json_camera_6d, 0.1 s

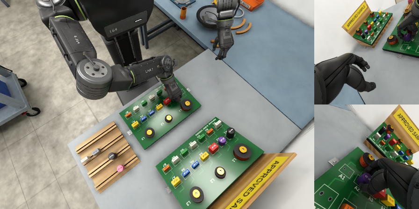R 92 -46 738, 2 35 94, 60 74 -29, 20, tips 14 22 104, 20 55 105, 4 55 104, -9 36 47, -18 35 43. L 282 -244 674, 1 35 94, -25 -91 34, 39, tips 12 -14 105, 20 -65 106, 5 -65 105, -8 -33 56, -18 -32 50. Base. Camera 702, -2 -35 -94
{"right": {"position": [0.092, -0.046, 0.738], "rotation": [0.796, -0.572, 0.197, 0.604, 0.743, -0.288], "gripper": 0.020, "thumb": [0.014, 0.022, 0.104], "index": [0.020, 0.055, 0.105], "middle": [0.004, 0.055, 0.104], "ring": [-0.009, 0.036, 0.047], "little": [-0.018, 0.035, 0.043]}, "left": {"position": [0.282, -0.244, 0.674], "rotation": [-0.969, 0.236, -0.075, -0.247, -0.906, 0.345], "gripper": 0.039, "thumb": [0.012, -0.014, 0.105], "index": [0.020, -0.065, 0.106], "middle": [0.005, -0.065, 0.105], "ring": [-0.008, -0.033, 0.056], "little": [-0.018, -0.032, 0.050]}, "base": [0.000, 0.000, 0.000]}

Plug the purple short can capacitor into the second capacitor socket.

{"right": {"position": [0.091, -0.043, 0.746], "rotation": [0.797, -0.571, 0.198, 0.604, 0.744, -0.287], "gripper": 0.005, "thumb": [0.016, 0.046, 0.095], "index": [0.018, 0.042, 0.101], "middle": [0.004, 0.045, 0.100], "ring": [-0.009, 0.036, 0.047], "little": [-0.018, 0.034, 0.044]}, "left": {"position": [0.282, -0.244, 0.674], "rotation": [-0.969, 0.236, -0.075, -0.247, -0.906, 0.344], "gripper": 0.039, "thumb": [0.012, -0.014, 0.105], "index": [0.020, -0.065, 0.106], "middle": [0.005, -0.066, 0.105], "ring": [-0.008, -0.033, 0.056], "little": [-0.018, -0.032, 0.050]}, "base": [0.000, 0.000, 0.000]}
